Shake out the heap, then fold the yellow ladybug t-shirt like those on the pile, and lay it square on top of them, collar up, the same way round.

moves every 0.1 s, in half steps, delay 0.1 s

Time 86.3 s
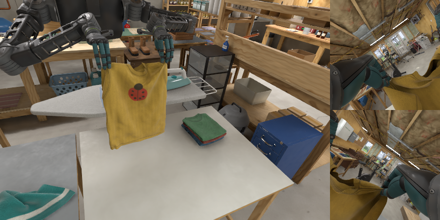C535 R448569416525583450537445426000t515540625i521551626m505547626r488547622e345576435 L501569437516583446476556579000t515461625i522450626m503453626r487453622e537553560

R487520501505500502500 L513520510507498501500
R487520501506500504500 L511520510507498501500
R487518501506500504500 L511518510505500502500
R490516502505500502500 L510516509505500502500
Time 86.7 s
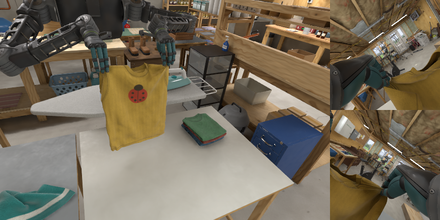C535 R446573416523586454539448424000t515541625i521551626m505547626r488547622e342577436 L504573439515585450475552582000t515461625i522450626m503453626r487453622e537553562

R492512501503500503500 L508512508
R496506500 L503508503503500501500
R498502501
hold
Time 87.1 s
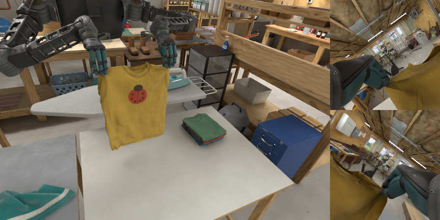C535 R445574416522587455540450423000t515541625i521551626m505547626r488547622e341578436 L505575440514587452475550583000t515461625i522450626m503453626r487453622e537552563

hold
hold
R500498500 L500496500
R500490500e499486498 L500488500e500488500
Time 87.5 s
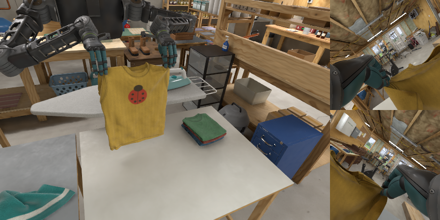C535 R445574416522587455540450423000t515541625i521551626m505547626r488547622e341578436 L505574440514587452475550583000t515461625i522450626m503453626r487453622e537552563

R500476500e499472498 L500476500e500474500
R499462498e497460499 L502462499e500460500
R500452500e500456500 L502454499e500456500
R500442500e504450498 L500444500e500450500
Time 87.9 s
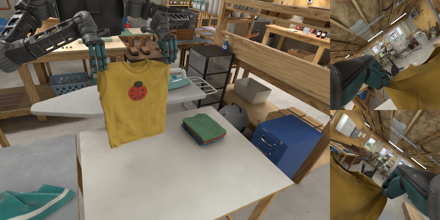C535 R445567416522587455540450423000t515541625i521551626m505547626r488547622e341570436 L505567440514587452475550583000t515461625i522450626m503453626r487453622e537545563

R502442499e504450498 L500442500e502450499
R500450500e502452499 L500448500e500452500
R500456500e500454500 L500456500e500454500
R500454500e500454500 L500454500e500454500
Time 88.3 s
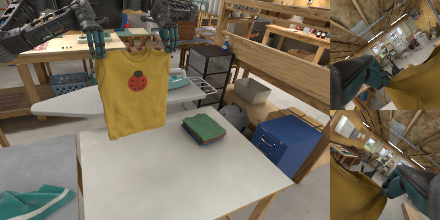C535 R445557416522587455540450423000t515541625i521551626m505547626r488547622e342562435 L505557440514587452475550583000t515461625i522450626m503453626r487453622e538538563

R499454498e500454500 L500452500e500454500
R500456500e500456500 L500456500e500456500
R500458500e498458501 L500460500e500456500
R500456500e500456500 L500458500e500456500
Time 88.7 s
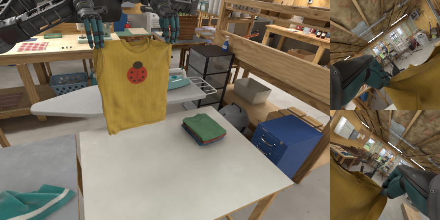C535 R445547416522587455540450423000t515541625i521551626m505547626r488547622e341551435 L505547440514587452475550583000t515461625i522450626m503453626r487453622e538526563

R500458500e500456500 L500458500e500456500
R500456500e500456500 L500456500e500456500
R500456500e500456500 L500456500e500456500
R500462500e496458502 L500462500e500458500
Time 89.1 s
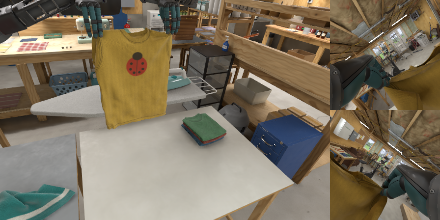C535 R445538416522587455540450423000t515541625i521551626m505547626r488547622e341542435 L505538440514587452475550583000t515461625i522450626m503453626r487453622e538517563

R500476500e494466502 L500474500e500466500
R500488500
R500498500
hold
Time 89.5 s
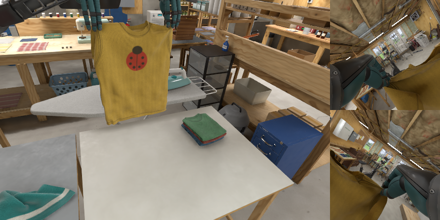C535 R445535416522587455540450423000t515541625i521551626m505547626r488547622e341537436 L505535440514587452475550583000t515461625i522450626m503453626r487453622e537512563

hold
hold
hold
hold
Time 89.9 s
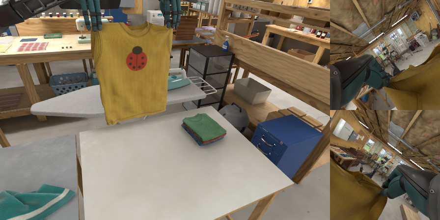C535 R445535416522587455540450423000t515541625i521551626m505547626r488547622e341537436 L505535440514587452475550583000t515461625i522450626m503453626r487453622e537512563

hold
hold
hold
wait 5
R507596482 L507596482
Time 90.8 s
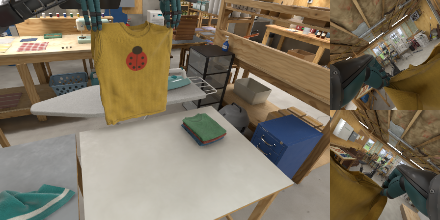C535 R445535416522587455540450423000t515541625i521551626m505547626r488547622e341537436 L505535440514587452475550583000t515461625i522450626m503453626r487453622e537512563

R514676468e464556537 L514678468
R506654478e471544530 L506656478
R501542493e491510508 L502542495
R497410512e510474483 L497408512
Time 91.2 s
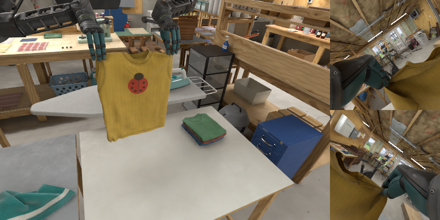C535 R446558412522587455539450423000t515541625i521551626m505547626r488547622e336545441 L506558436514586452475550583000t515461625i522450626m503453626r487453622e535522561

R489330529e531448465 L489330531
R491360524e529456470 L489358524
R495460509e511486491 L494460511
R505592487e482530519 L504594485
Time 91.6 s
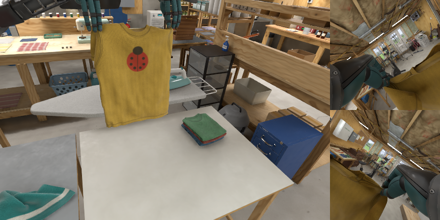C535 R445535416522587455540450423000t515541625i521551626m505547626r488547622e341538436 L505535440514586452475550583000t515461625i522450626m503453626r487453622e537513564

R513670470e468552536 L514672468
R508646477e473542529 L508646477
R501546493 L501546493
R497412512 L497410512
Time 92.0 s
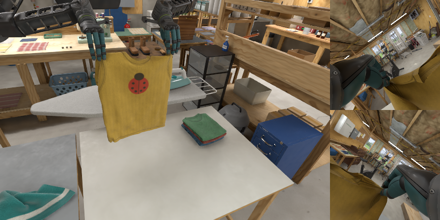C535 R446558412522587455539450423000t515541625i521551626m505547626r488547622e336545441 L506558436514587452475550583000t515461625i522450626m503453626r487453622e535522561

R489330529e531450465 L489330529e516430517
R491360524e529454470 L490360526
R494460511e509484490 L494460511
R499592503e478532520 L499594503
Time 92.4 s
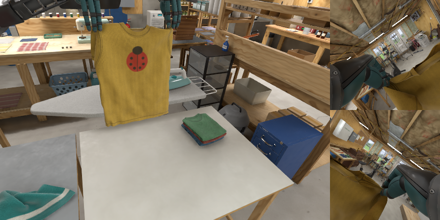C535 R445535416522587455540450423000t515541625i521551626m505547626r488547622e340538436 L505535440515586452475550583000t515461625i522450626m503453626r487453622e537512564

R501672502e460558539 L502672499
R498644505 L497646503
R499558503 L497560503
R503504497
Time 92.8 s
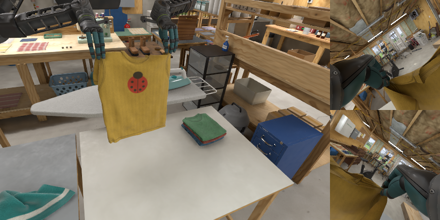C535 R445559416522586455539450423000t516541625i521551626m505547626r488547622e335546442 L505559440514586452475550583000t515461625i522450626m503453626r487453622e536521564

R500502500502500499500 L500500500
hold
hold
hold
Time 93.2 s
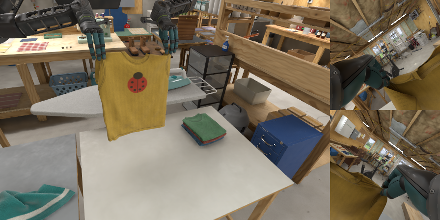C535 R445560416522587455539450423000t516541625i521551626m505547626r488547622e335546442 L505559440514586452475550583000t515461625i522450626m503453626r487453622e536521564

hold
hold
R500502504 L500502504502500499500
R498506510503500501500 L498506510
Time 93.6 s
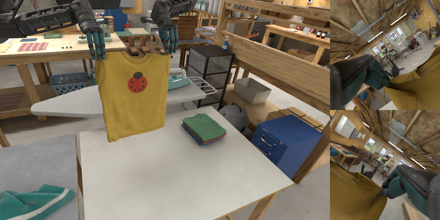C535 R445560416522587455539450423000t516541625i521551626m505547626r488547622e335546442 L505560441514587452475550583000t515461625i522450626m503453626r487453622e536521564

R494510516 L494510516504500500500
R490512522503500503500 L492514521505500502500
R488516527505500502500 L490516526505500502500
R489518531506500504500 L489520531507500501500
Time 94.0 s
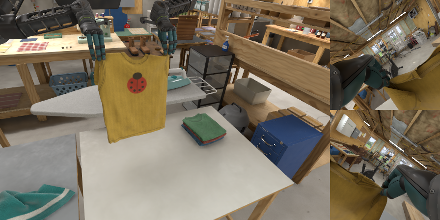C535 R443562421521588458540453421000t515541625i521551626m505547626r488547622e334547443 L503562445514588455474547584000t515461625i522450626m503453626r487453622e536520567

R488520532506500504500 L488520532507500501500
R488518532506500504500 L486520532508500503500
R488520532508500503500e493504505 L488520532508500503500
R488520532508500503500 L488520532507500501500
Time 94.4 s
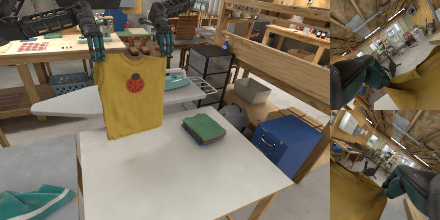C535 R440566428519591462541458419000t515541625i521551626m505547626r488547622e333549445 L500567452512591460474542587000t515461625i522450626m503453626r487453622e536520570

R488520532506500504500 L488518532507500501500
R486520532506500504500 L488518532507500501500
R488518532505500502500 L488520532507500501500
R488518532508502503500 L488520532508500503500
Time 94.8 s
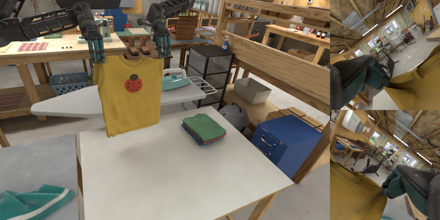C535 R437571434517593466542462418000t515541625i521551626m505547626r488547622e332551447 L498571458511593464473538589000t515461625i522450626m503453626r487453622e535519574

R488518532508502503500 L488520533508500503500
R489518531506500504500 L488520533507500501500
R488520532506500504500e494508507 L486520532507500501500
R488520532505500502500e496506506 L487520530507500501500
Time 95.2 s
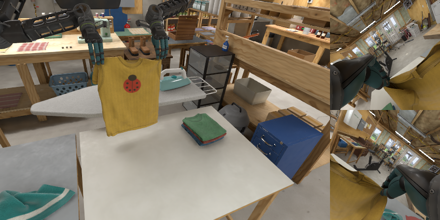C535 R435575441514594471543467416000t515541625i521551626m505547626r488547622e331553449 L495575465510595469473533591000t515461625i522450626m503453626r487453622e535519577

R488520532505500502500 L488518532507500501500
R488520532506500504500 L488520532508500503500
R489518529508500503500 L489518529
R491514526505500502500 L491516524505500502500
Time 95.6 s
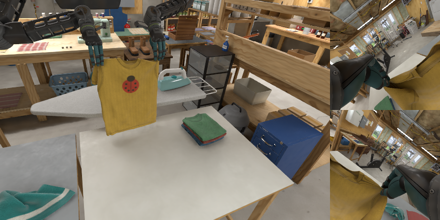C535 R432579448513596475543472414000t515541625i521551626m505547626r488547622e330555451 L492579472508596473472528592000t515461625i522450626m503453626r487453622e535518580

R491510519503500503500 L493512518
R495508513503500503500 L495508513504500500500
R498504505503500501500
hold
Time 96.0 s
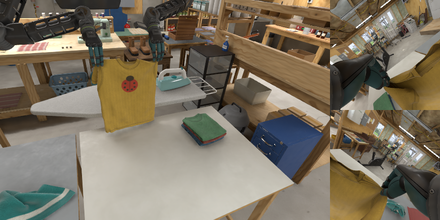C535 R431581451511597477544474414000t515541625i521551626m505547626r488547622e330556452 L491581475508597476472525593000t515461625i522450626m503453626r487453622e535518581

hold
hold
hold
hold
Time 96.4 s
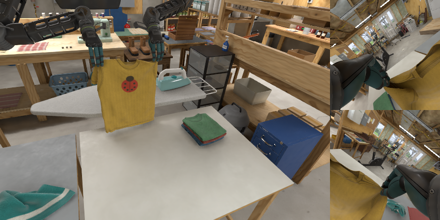C535 R431581451512597477544474414000t515541625i521551626m505547626r488547622e330556452 L491581475508597476472525593000t515461625i522450626m503453626r487453622e535518580

hold
hold
hold
hold
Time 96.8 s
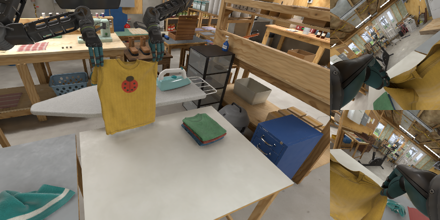C535 R431581451512597477544474414000t515541625i521551626m505547626r488547622e330556452 L491581475508597476472525593000t515461625i522450626m503453626r487453622e535518580

hold
hold
hold
hold
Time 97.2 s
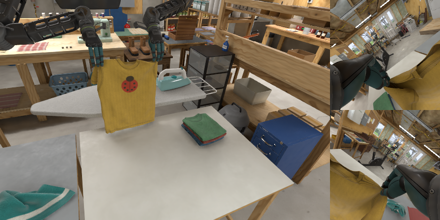C535 R431581451512597477544474414000t515541625i521551626m505547626r488547622e330556452 L491581475508597476472525593000t515461625i522450626m503453626r487453622e535518580

hold
hold
hold
hold
